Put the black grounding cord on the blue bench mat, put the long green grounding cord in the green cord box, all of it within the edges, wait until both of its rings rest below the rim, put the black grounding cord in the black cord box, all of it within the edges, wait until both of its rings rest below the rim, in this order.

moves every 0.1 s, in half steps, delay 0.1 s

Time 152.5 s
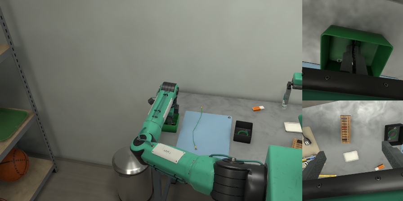C537 R638695491500600500403500525110e717647441 L511768550500600500521500598003e485717461

L501416497
L513406494500496500500e500464513
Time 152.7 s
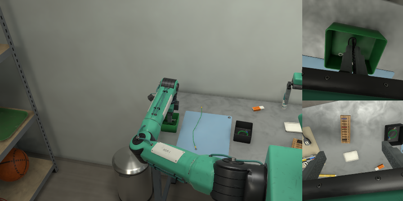C537 R638695491500600500403500525110e717647441 L511761550500600500521500598003e484715461

L535414486500492500500e505472515
L563438478500486500500
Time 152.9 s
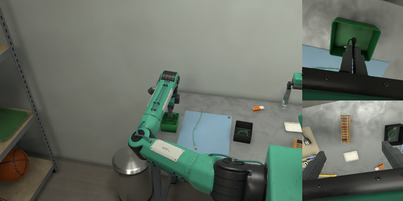C537 R638695491500600500403500525110e717647441 L514748549500600500518500598003e483710463

L587474474500478500500
L601496471500474500500
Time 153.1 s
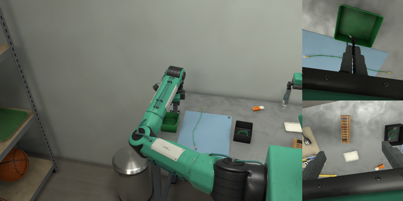C537 R638695491500600500403500525110e717647441 L521745548500600500513500599003e484710464

L604502468500472500500e531514521
L604502468500472500500e530504522
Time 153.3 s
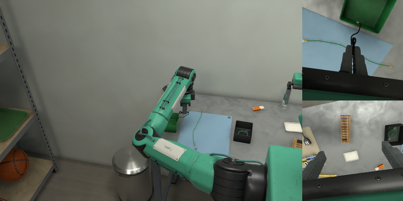C537 R638695491500600500403500525110e717647441 L532745545500600500502500600003e487713465

L604502468499474498500e531496525
L602510469499474498500e533500524
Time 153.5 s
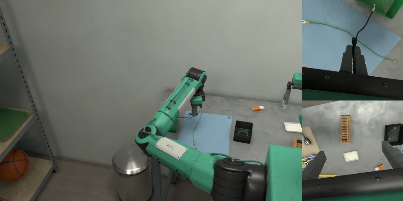C537 R638695491500600500403500525110e717647441 L543746541499600500492500600003e490713467

L597524471500472500500e540516521
L575546477500478500500e537530514
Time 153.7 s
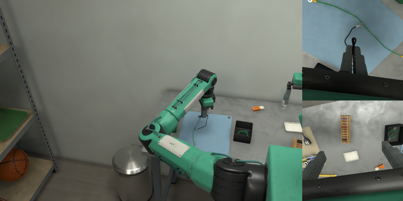C537 R638695491500600500403500525110e717647441 L554748538500600500482500598003e493713470

L546574486
L521580493
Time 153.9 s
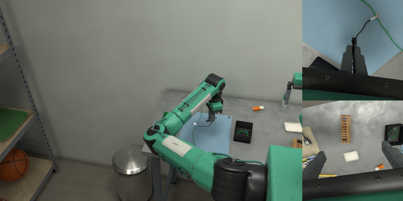C537 R639696491500600500403500525110e717647441 L562754536499600500475500597003e497716471

L505566498
L501546497502500499500
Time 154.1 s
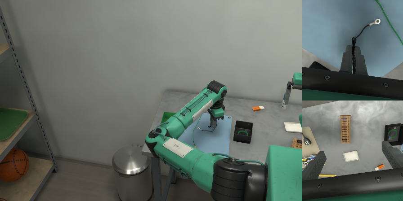C537 R638695491500600500403500525110e717647441 L563763536500600499475500597003e498720471

L501530497
L501518497
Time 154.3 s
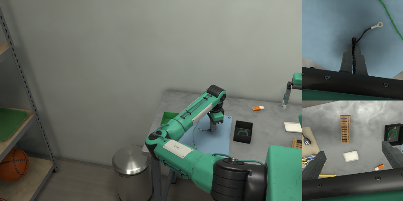C537 R638695491500600500403500525110e717647441 L563768536500600500475500597003e498722470

hold
hold
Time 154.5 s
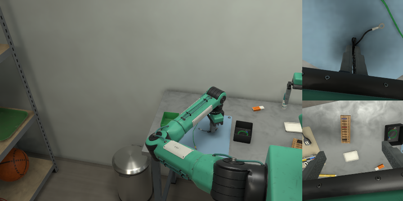C537 R638695491500600500403500525110e717647441 L563769536500600500475500597003e498723469

hold
L501498497500500500525
hold
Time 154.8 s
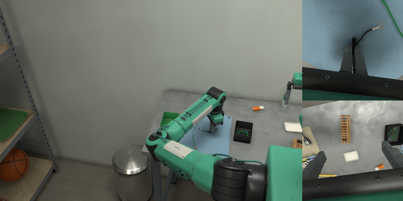C537 R638695491500600500403500525110e717647441 L563769536500600500475500597003e498723469

hold
hold
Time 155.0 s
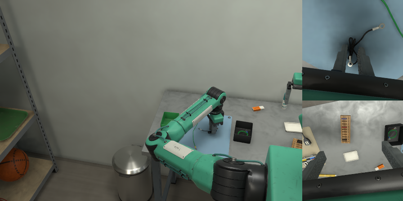C537 R638695491500600500403500525110e717647441 L563770536500600500475500597028e498723469

L501486497
L501470497
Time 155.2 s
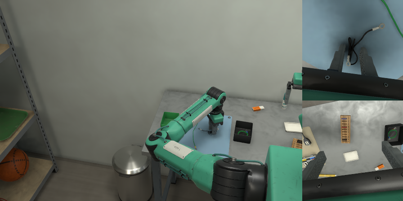C537 R638695491500600500403500525110e717647441 L563770536500600500475500597028e498723469

L504446498
L507422497
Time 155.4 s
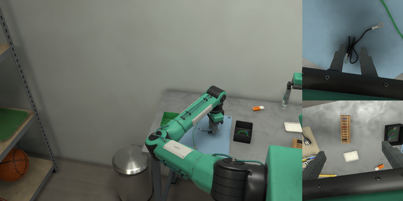C537 R638695491500600500403500525110e717647441 L563766536500600500475500597028e498721470

L526422490500500500539
L560440482e531472530
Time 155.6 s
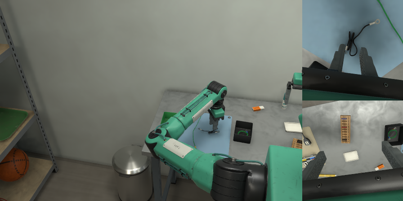C537 R638695491500600500403500525110e717647441 L564757536500600500475500597028e499718472

L586466476e544474535
L596484474e556492532
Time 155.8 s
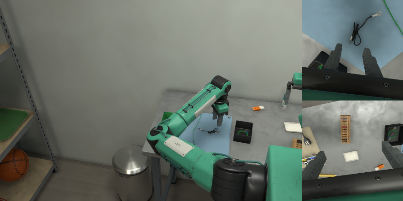C537 R638695491500600500403500525110e717647441 L572751533500600500475500597062e504715476

L596498474e558494531
R501498497 L591500474e555486530
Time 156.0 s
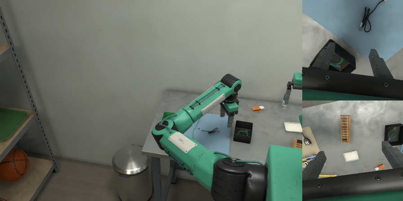C537 R638695491500600500403500525110e717647441 L580751531500600500475500597067e507715477

L576498479e550492523
L556498483
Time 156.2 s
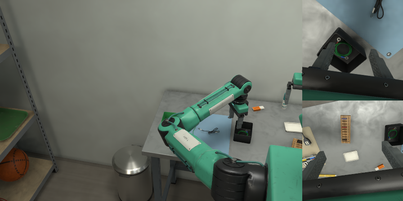C537 R638696491500600500403500525110e717647441 L590751529500600500475500597067e513713480

L533500490
L513500494
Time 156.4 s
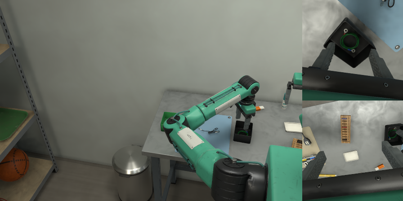C537 R639695491500600500403500525110e717647441 L596751527500600500475500597067e517713482

hold
L501498497
